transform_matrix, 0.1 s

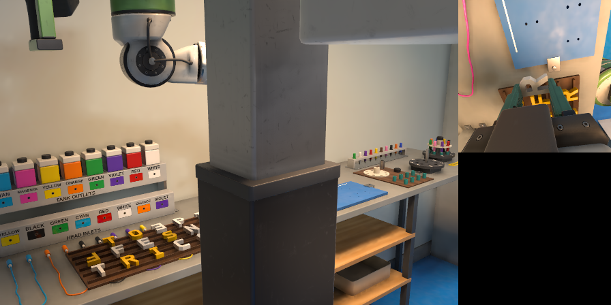R 519 -432 938, 0 0 -100, -100 1 0, 49. Base. Camera -542 381 1406, 80 -55 -23, -57 -82 -2
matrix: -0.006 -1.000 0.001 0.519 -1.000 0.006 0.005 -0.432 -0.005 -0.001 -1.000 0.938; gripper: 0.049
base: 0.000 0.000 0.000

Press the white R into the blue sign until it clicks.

matrix: -0.004 -1.000 0.003 0.512 -1.000 0.004 -0.001 -0.491 0.001 -0.003 -1.000 0.938; gripper: 0.039
